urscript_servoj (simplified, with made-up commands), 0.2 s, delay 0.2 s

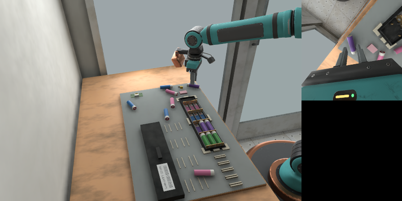R joints 63 -1 106 0 74 -7, 328 -516 53, 0 1 -100, 83 56 0, 28. Camera 993 235 648, -39 -71 -58, -86 51 -6
servoj([1.0945, -0.0094, 1.8569, 0.0042, 1.2959, -0.1207])
rq_move(191)

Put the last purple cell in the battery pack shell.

servoj([1.0913, -0.0086, 1.8729, -0.0005, 1.2744, -0.1201])
